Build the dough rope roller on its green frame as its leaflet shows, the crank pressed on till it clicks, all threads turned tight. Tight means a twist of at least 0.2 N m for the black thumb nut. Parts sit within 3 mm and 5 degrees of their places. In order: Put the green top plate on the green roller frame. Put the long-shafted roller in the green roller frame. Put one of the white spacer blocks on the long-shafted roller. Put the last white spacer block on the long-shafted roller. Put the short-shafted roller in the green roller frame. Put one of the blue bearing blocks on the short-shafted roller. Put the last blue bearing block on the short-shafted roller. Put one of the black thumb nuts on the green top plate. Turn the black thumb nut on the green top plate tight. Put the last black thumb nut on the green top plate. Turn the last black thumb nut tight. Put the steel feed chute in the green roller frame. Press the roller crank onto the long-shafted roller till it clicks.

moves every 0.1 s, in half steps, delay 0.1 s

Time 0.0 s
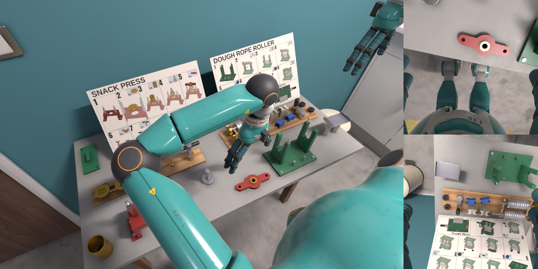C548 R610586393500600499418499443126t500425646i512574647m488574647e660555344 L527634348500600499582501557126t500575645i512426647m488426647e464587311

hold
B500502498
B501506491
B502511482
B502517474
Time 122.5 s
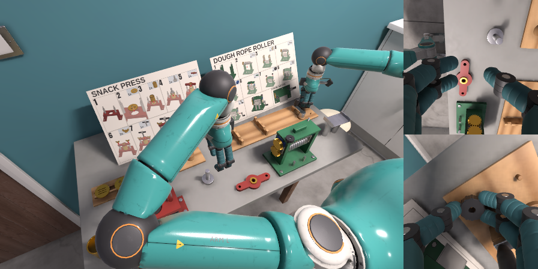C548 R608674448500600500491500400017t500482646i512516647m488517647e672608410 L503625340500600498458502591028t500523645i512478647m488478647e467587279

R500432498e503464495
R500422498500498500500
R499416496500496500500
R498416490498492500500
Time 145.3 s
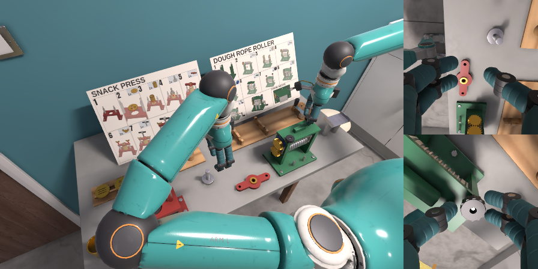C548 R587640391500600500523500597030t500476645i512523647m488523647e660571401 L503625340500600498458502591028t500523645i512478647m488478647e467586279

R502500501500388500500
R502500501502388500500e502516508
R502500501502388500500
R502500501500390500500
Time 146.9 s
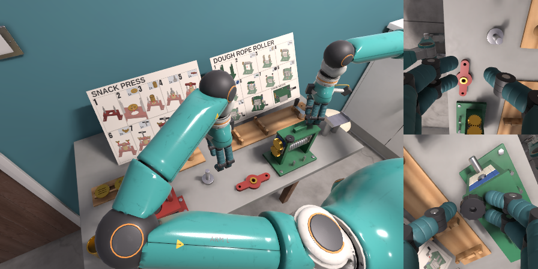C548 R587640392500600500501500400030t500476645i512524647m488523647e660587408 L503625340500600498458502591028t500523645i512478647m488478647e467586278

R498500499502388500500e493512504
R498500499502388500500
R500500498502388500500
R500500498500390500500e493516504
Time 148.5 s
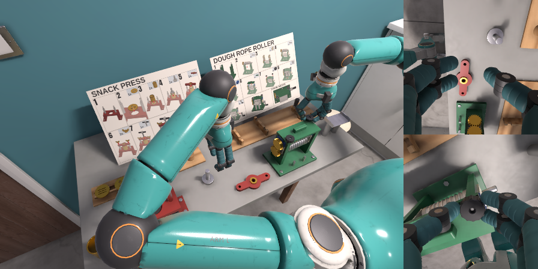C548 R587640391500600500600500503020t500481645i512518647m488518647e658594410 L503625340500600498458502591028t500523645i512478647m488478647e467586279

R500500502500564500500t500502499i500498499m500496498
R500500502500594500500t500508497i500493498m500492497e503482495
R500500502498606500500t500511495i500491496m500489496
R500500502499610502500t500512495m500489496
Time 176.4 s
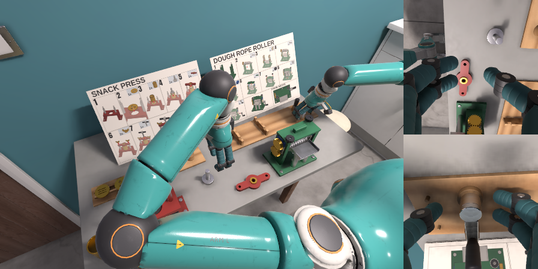C548 R602672428489597524409500458053t500461646i512531647m488531647e683612406 L503625340500600498458502591028t500523645i512478647m488478647e467587279

Rt500501500i500498500m500498500
Rt500503499i500492499m500492499
Rt500503500i500497500m500497500
Ri500494500m500494500
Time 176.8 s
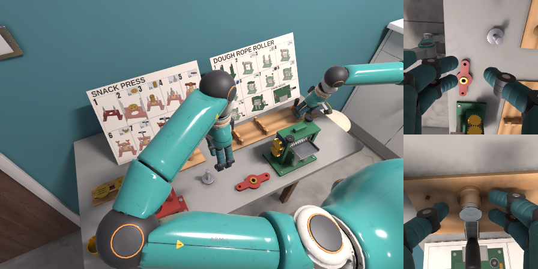C548 R602672428489597524409500458041t500468645i512526647m488526647e683612406 L503625340500600498458502591028t500523645i512478647m488478647e467587279

Rt500504500i500495500m500495500
Rt500505500i500495500m500494500
Rt500505500i500494500m500494500
Rt500505500i500495500m500495500
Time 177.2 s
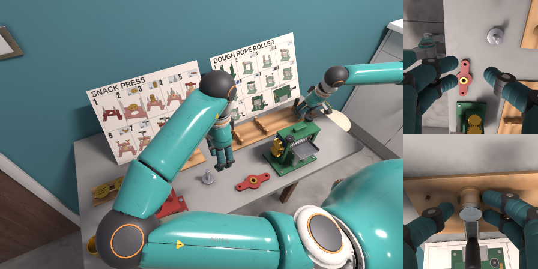C548 R602672428489597524409500458029t500474645i512520647m488520647e683612406 L503625340500600498458502591028t500523645i512478647m488478647e467587279

Rt500505500i500495500m500495500
Rt500505500i500494500m500494500
Rt500505500i500495500m500494500
Rt500502500i500495500m500499500
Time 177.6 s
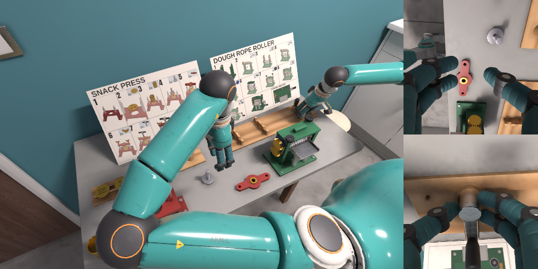C548 R602672428489597524409500458018t500479646i512514647m488515647e683612406 L503625340500600498458502591028t500523645i512478647m488478647e467587279

Rt500502499i500498499m500497499
Rt500515494i500489495m500487494
Rt500527487i500480490m500478490
Rt500529486i500479490m500477489
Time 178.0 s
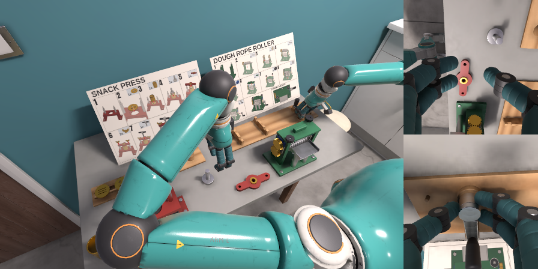C548 R602672428489597524409500458014t500481645i512511646m488513647e683612406 L503625340500600498458502591028t500523645i512478647m488478647e467587279

Rt500524488i500482492m500480491
R500482500499502502500t500522490i500484493m500481491
R500454500493506504500
R501434498479516507500m500480491
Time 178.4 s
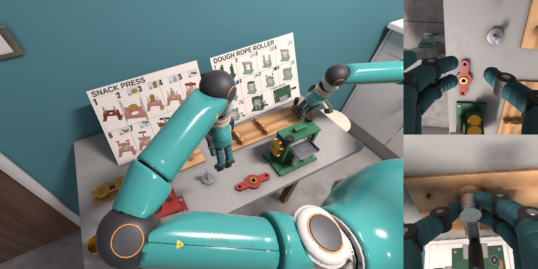C548 R602667429488597522408498460013t500482645i512511646m488513647e683610406 L503625340500600498458502591028t500523645i512478647m488478647e467587279

R504430493462528512500t500523489i500483492m500479490
R508444483451538517500t500526487i500481491m500477489e515482492
R513472470445542520500t500529484i500478489m500474487e531490484
R515494461443542521500t500530483m500473486
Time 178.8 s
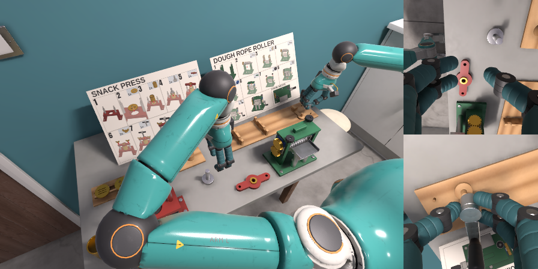C548 R603657425481598497403480485013t500482645i512511646m488513647e685607405 L503626340500600498458502591028t500523645i512478647m488478647e467587279

R518504458443542521500
R520512456441542519500i500478489
R519508454443542521500
R519510454443542521500
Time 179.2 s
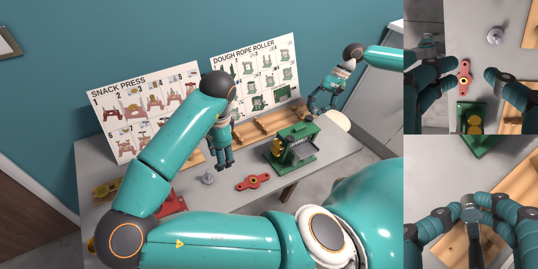C548 R606657415460585466409468528012t500483644i512511646m488513647e694608400 L503626340500600498458502591028t500523645i512478647m488478647e467585278

R519510454443542521500
R519510452443542521500
R519510452443542521500
R512508460454534516500e532482465
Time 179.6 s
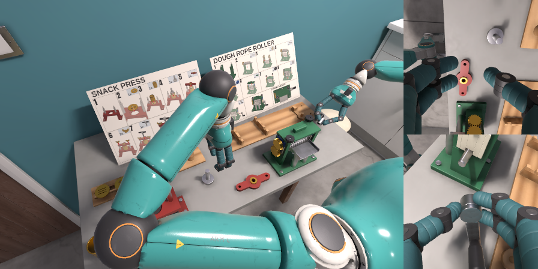C548 R610659404434559453430475567012t500483644i512511646m488513647e706608390 L503625340500600498458502591028t500523645i512478647m488478647e467585278

R504504474469520510500
R496502484481512507500
R496504484485510506500e510516491
R497506482483512506500e517534485
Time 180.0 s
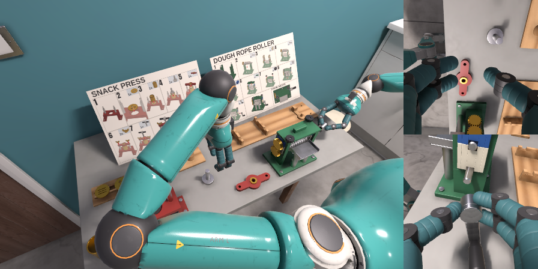C548 R610659399423543453444487581012t500483644i512511646m488513647e711606385 L503625340500600498458502591028t500523645i512478647m488478647e467586278

R498506484483512506500e522542482
R494504485485512506500e518538483
R483508484483514506500e513542486
R472512480481514507500e508544492
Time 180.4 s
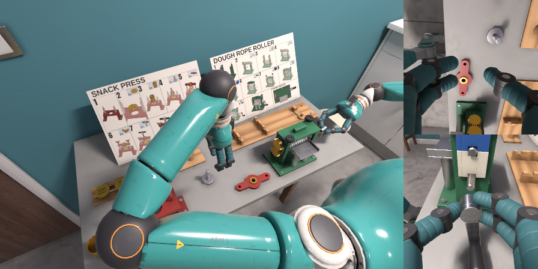C548 R609661395417534456452495588012t500483644i512511646m488513647e715613382 L503626340500600498458502591028t500523645i512478647m488478647e467586279

R481506488487510505500e503532495
Re501510498
R500500500
hold
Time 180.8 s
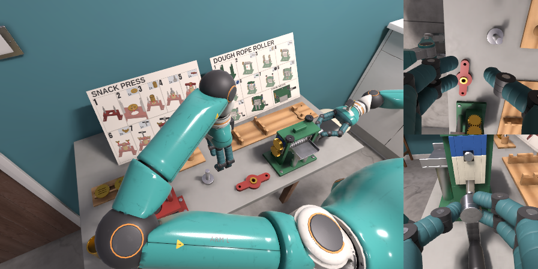C548 R605662393413528459457500591012t500483644i512511646m488513647e716620380 L503625340500600498458502591028t500523645i512478647m488478647e467586278

hold
hold
R495500495494508501500e504512493
R492500492488514501500t500529485e514522482
R490500492490510501500e509522487
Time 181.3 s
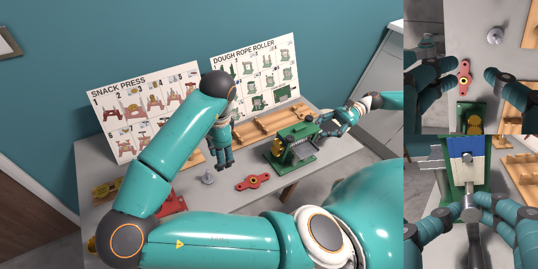C548 R604662393411526462461503592012t500483644i512511646m488513647e716621380 L503626340500600498458502591028t500523645i512478647m488478647e467586278

R488500493498504500500e501520496
R486500493e496518501
R486500493e495514503
Re495510503
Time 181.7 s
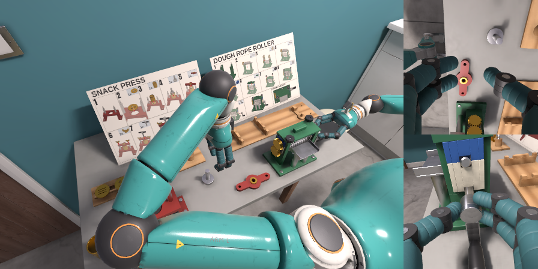C548 R602662391410525464464505593012t500483644i512511646m488513647e717625378 L503626340500600498458502591028t500523645i512478647m488478647e467586279

R498500499
hold
hold
R493500498m500472485
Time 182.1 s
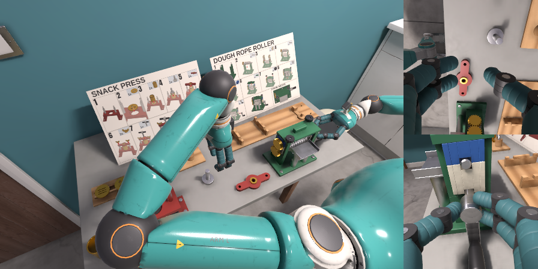C548 R601662391410525464464505593012t500483644i512511646m488513647e717627378 L503625340500600498458502591028t500523645i512478647m488478647e467587279

R486500493e495514503
R483500492e494522501
R483500492e496520501
R483498490e493518504
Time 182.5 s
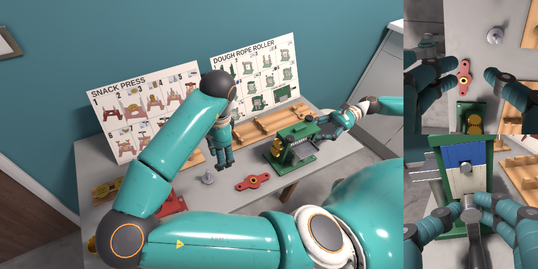C548 R598662390410525464464505593012t500483644i512510646m488513647e716629379 L503625340500600498458502591028t500523645i512478647m488478647e467586279

R478498487e489518507
R478500487t500529484i500478489m500474487
R482500488
R492500492
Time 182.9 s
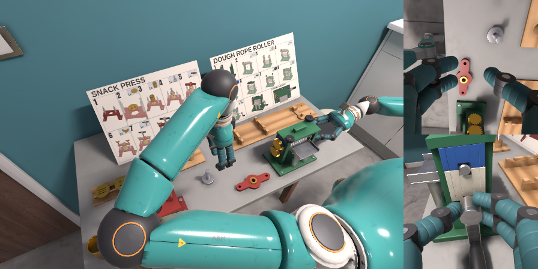C548 R598662390410525464464505593011t500483644i512510645m488513646e716631379 L504625341500600498458502591028t500523645i512478647m488478647e467586279

R501500498e502512493
R511500501e505514488
R516500506e507510488
R514500507
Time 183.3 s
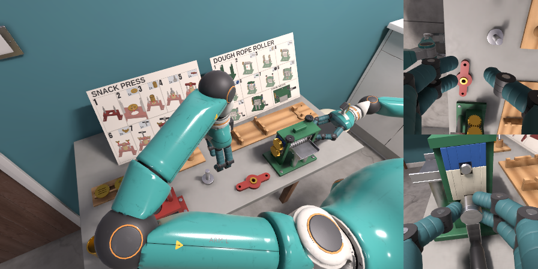C548 R599661390410525464464505593011t500484644i512510645m488514647e716633377 L503626340500600498458502591028t500523645i512478647m488478647e467587278

hold
hold
R500502500
R495502497e496510501
R495502497
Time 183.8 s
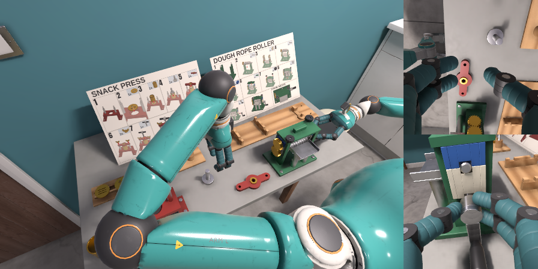C548 R599661390410525464464505593011t500484644i512510645m488514647e717634377 L503625340500600498458502591028t500523645i512478647m488478647e467587279

hold
hold
hold
Rt500525488i500481491m500476489
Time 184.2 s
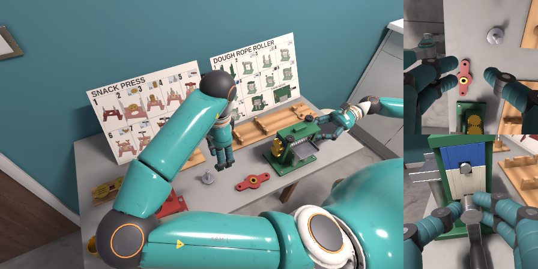C548 R599661390410525464464505593011t500484644i512510645m488514647e716635376 L503625340500600498458502591028t500523645i512478647m488478647e467586279

Rt500511496i500492497m500490496
Rt500499500i500501500m500501500
Rt500498500i500502500m500502500
Rt500497500i500503500m500503500
Rt500497500i500504500m500503500
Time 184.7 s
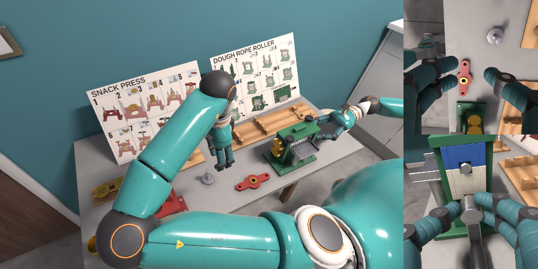C548 R599661390410525464464505593016t500481644i512512646m488516647e716635376 L503625340500600498458502591028t500523645i512478647m488478647e467587279

Rt500490500i500514500m500511499
Rt500491501i500516501m500509500
Rt500495501
Ri500505501m500502500
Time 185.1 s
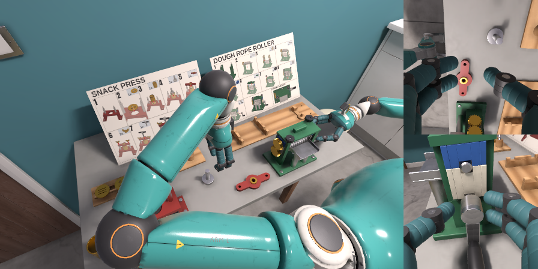C548 R598662390410525464464505593035t500473645i512525646m488525647e716635377 L503625340500600498458502591028t500523645i512478647m488478647e467587279

R502498500i500500501
R521492509i500498500e511504485
R546486519e519512468
R565480527e522522457
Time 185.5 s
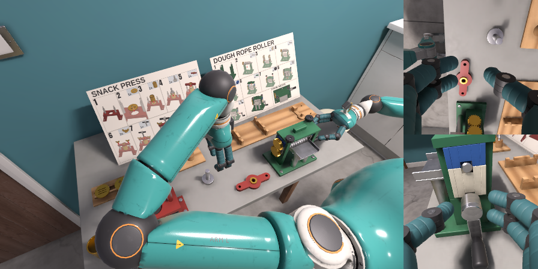C548 R602660391410525464464505593036t500473645i512527647m488526647e717635375 L503626340500600498458502591028t500523645i512478647m488478647e467587279

R570472530e520530456
R558456524e512524468
R541434516e506516482
R527430510e501502496
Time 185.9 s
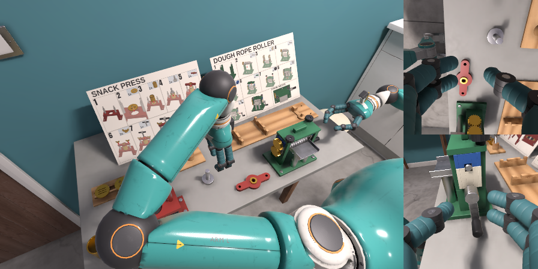C548 R615652397410525464464505593036t500473645i512526647m488526647e721640366 L503626340500600498458502591028t500523645i512478647m488478647e467587279

R518438508e499498502
R509460504e499500502
R502484501e497504503
Re498504500
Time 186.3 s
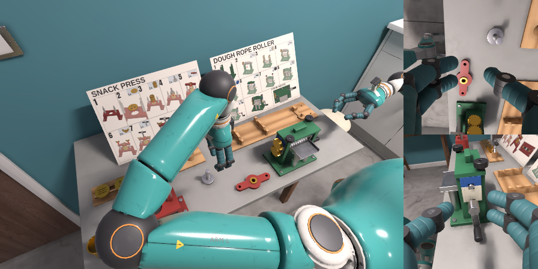C548 R619641398410525464464505593036t500473645i512526647m488526647e722640366 L503625340500600498458502591028t500523645i512478647m488478647e467586278

hold
hold
hold
hold
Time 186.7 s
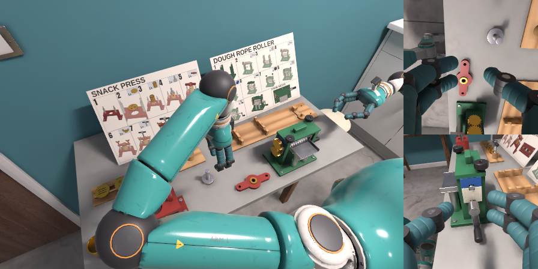C548 R619641398410525464464505593036t500473645i512526647m488526647e721641366 L503625340500600498458502591028t500523645i512478647m488478647e467586278

hold
hold
hold
hold
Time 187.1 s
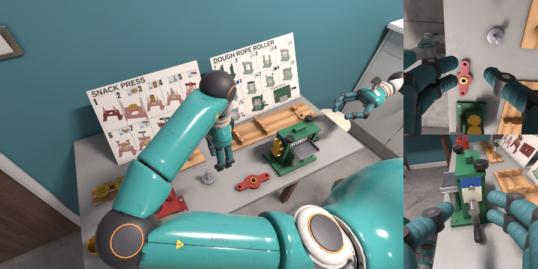C548 R619641398410525464464505593036t500473645i512526647m488526647e721641366 L503625340500600498458502591028t500523645i512478647m488478647e467586278

done
